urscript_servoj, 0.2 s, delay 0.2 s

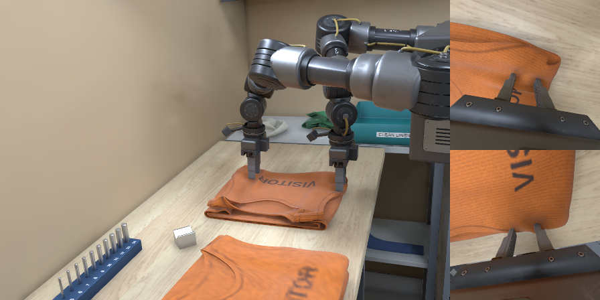R joints 100 -10 -112 116 -64 -1 22, 341 22 939, 1 0 -100, 20 -98 0, 38. L joints 97 -5 -121 62 -64 17 -9, 613 37 939, 5 1 -100, 20 -98 0, 38. Torso joints 788. Base. Camera -75 1183 1470, 54 -78 -32, -84 -54 -8
servoj([1.7496, -0.1745, -1.9617, 2.0273, -1.1201, -0.0246, 0.3910]) # right
rq_move(167) # right
servoj([1.6899, -0.0849, -2.1087, 1.0805, -1.1156, 0.3037, -0.1522]) # left
rq_move(167) # left
set_torso([0.788])
set_base([0.000, 0.000, 0.0000])

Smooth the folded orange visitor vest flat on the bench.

servoj([1.8070, -0.1530, -1.9075, 2.0613, -1.1320, 0.0336, 0.4130]) # right
rq_move(166) # right
servoj([1.7427, -0.0805, -2.0926, 1.1024, -1.1492, 0.3390, -0.1479]) # left
set_base([0.000, 0.000, -0.0001])
